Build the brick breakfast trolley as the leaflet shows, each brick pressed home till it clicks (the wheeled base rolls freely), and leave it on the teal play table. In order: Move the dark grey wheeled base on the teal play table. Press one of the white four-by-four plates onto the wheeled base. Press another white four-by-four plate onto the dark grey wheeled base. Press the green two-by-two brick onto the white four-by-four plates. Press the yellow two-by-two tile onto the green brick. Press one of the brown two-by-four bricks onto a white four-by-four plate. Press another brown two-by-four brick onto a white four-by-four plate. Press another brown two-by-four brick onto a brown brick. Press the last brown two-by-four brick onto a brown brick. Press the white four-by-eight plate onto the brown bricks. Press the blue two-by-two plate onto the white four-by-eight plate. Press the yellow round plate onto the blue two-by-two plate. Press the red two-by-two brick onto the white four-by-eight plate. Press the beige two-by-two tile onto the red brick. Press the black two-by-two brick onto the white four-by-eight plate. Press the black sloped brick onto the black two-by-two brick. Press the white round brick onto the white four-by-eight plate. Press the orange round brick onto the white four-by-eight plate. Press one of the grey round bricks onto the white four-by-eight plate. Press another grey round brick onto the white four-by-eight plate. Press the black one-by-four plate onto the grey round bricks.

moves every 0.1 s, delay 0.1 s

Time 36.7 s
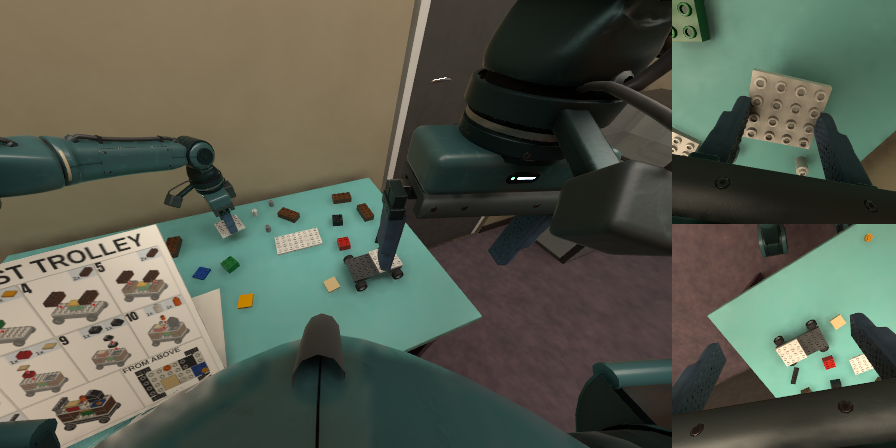C546 R527549284500600500400500495110e599512297 L428612359500600500437500578057e398531296 E497546

L548494483500505500500e512491507
L549496483499505500500e516492509
L549497483499506500500e519492510
L549497483500506500500e520493510
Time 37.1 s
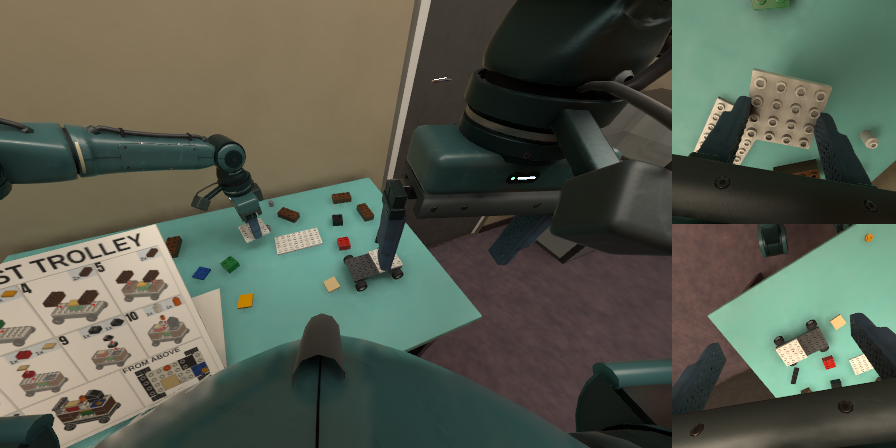C546 R527549284500600500400500495110e599512297 L449610352500600500443500582057e404527299 E497546

L548498483500505499500e521495510
L549497483500505499500e523496510
L549497483500506500500e526498511
L549497483500506500500e530497511
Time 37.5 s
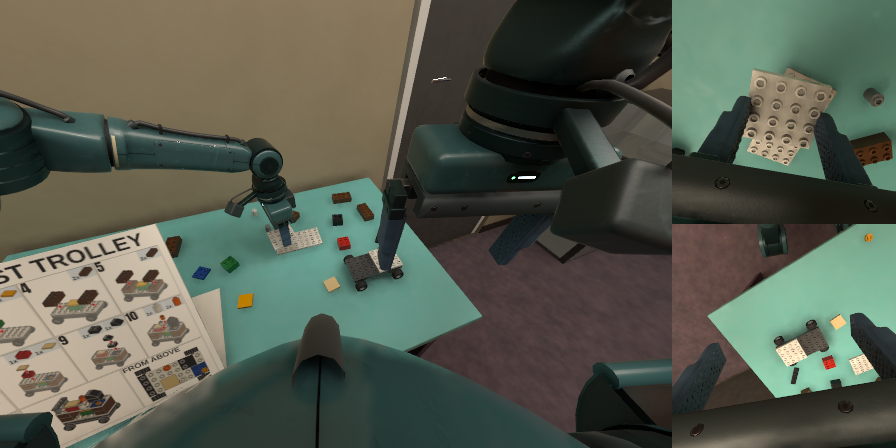C546 R527549284500600500400500495110e599512297 L470608345500600500450499587057e414525303 E497546

L549498482500505499500e531498510
L549498482500505499500e532499509
L548498483500506500500e534500508
L548498483500506500500e537501507
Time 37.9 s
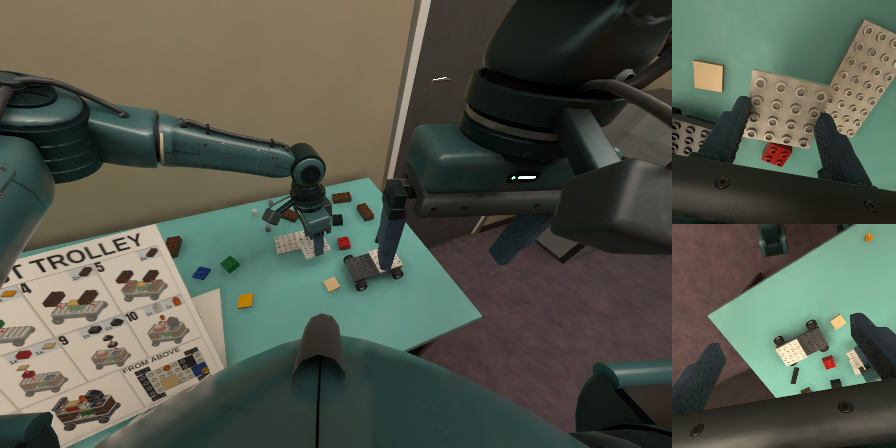C546 R527549284500600500400500495110e599512297 L491608337500600500457500590057e428524307 E497546

L548498483500505500500e537502505
L546498484500505499500e536502503
L539500486500504499500
L532502489500503500500
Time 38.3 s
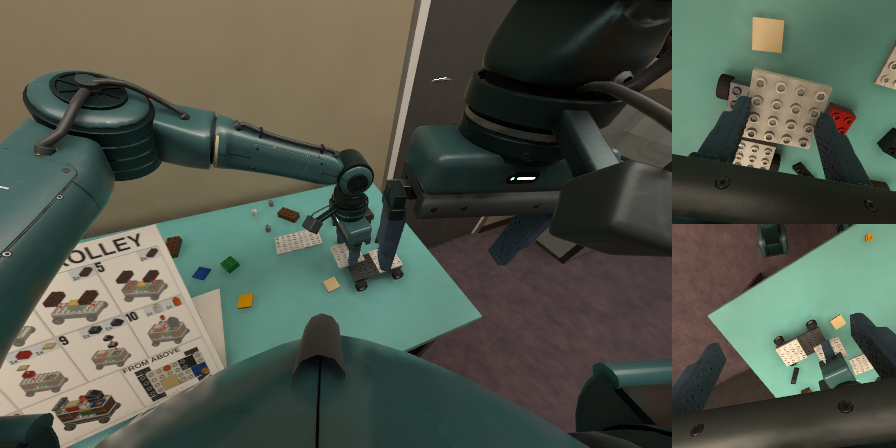C546 R527549284500600500400500495110e599512297 L509607331500600500464500593057e443525309 E497546

L521507493500502500500
L510510496
L503508499
hold
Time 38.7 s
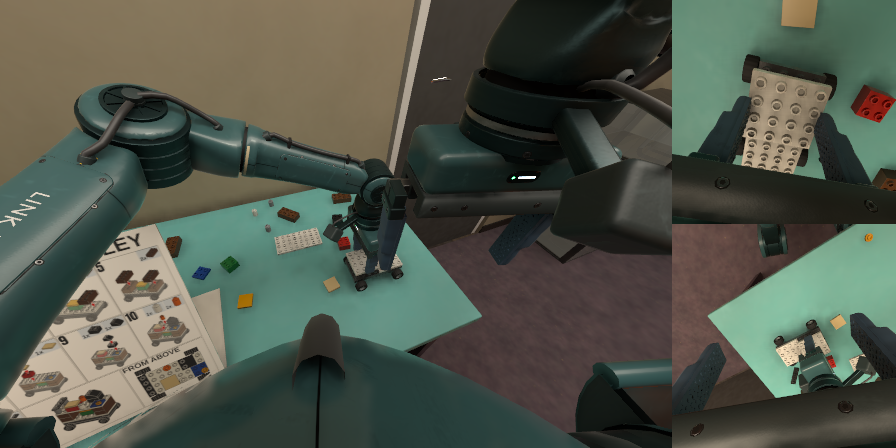C546 R527549284500600500400500495110e599512297 L515610328500600500465500594057e449528309 E497546

hold
hold
L498503500
L497506501
L498508501
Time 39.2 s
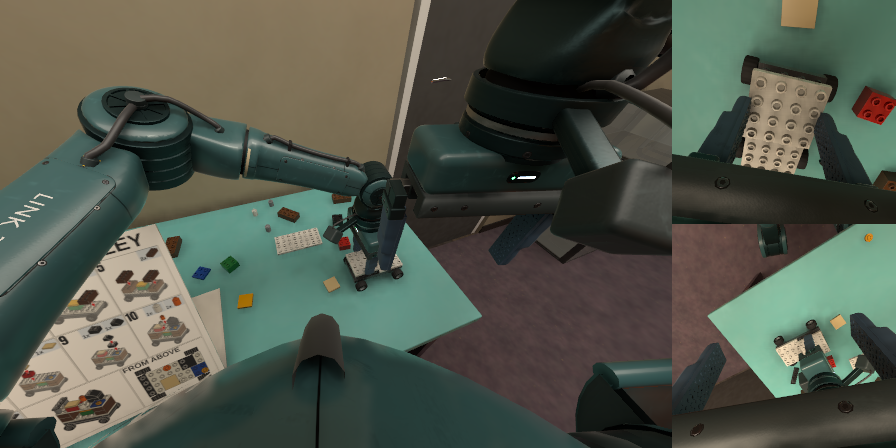C546 R527549284500600500400500495110e599512297 L515611329500600500465500594057e448529309 E497546

L500508501
L501506500
hold
hold
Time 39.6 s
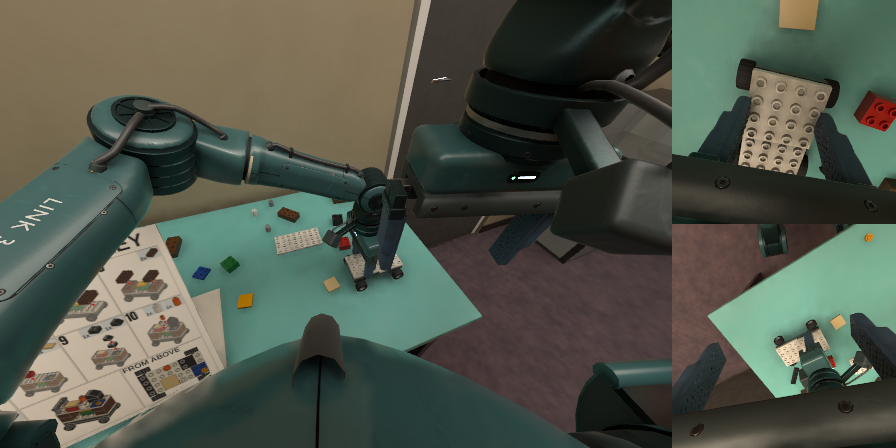C546 R527549284500600500400500495110e599512297 L515614329500600500465500594057e449530309 E497546

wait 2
L500501500
L500503500
L500505500
L500507500
L499509500
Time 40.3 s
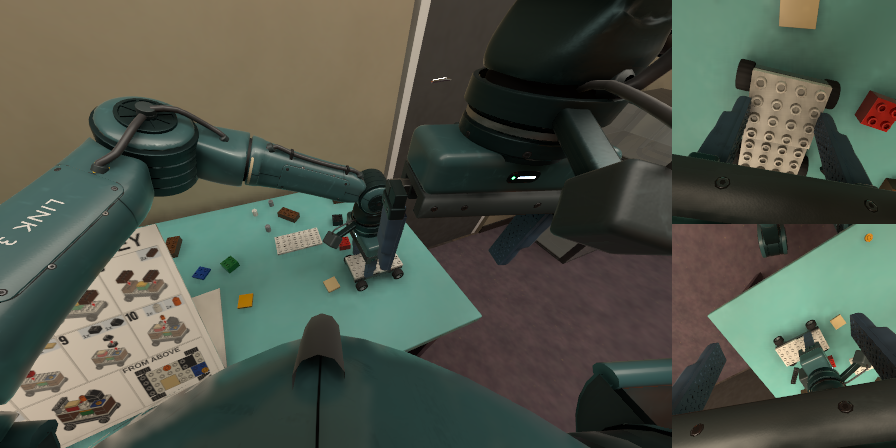C546 R527549284500600500400500495110e599512297 L515614329500600501465500594057e449531309 E497546

L499512500e504503500
L499515499e504504500
L498518499e503510501
L497518499496501500500e499513501
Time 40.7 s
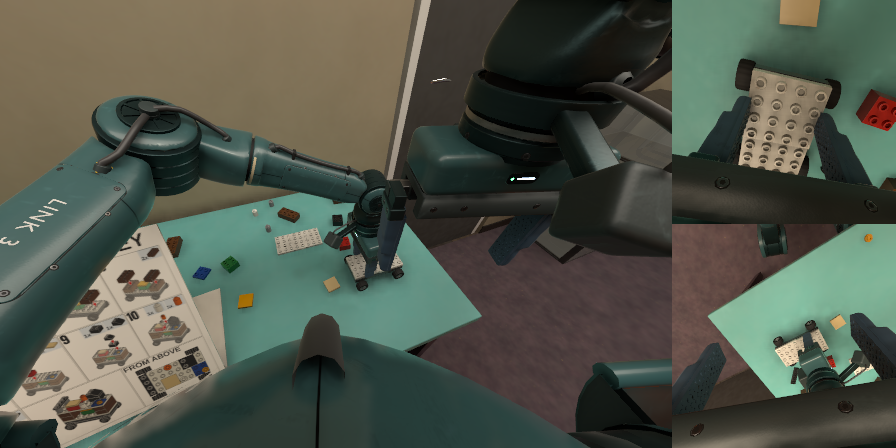C546 R527549284500600500400500495110e599512298 L516615330501600501465499594057e449531310 E497546

L497518499494501499500
L497517499501500501500
L497517499509500505500
L497516499504501503500
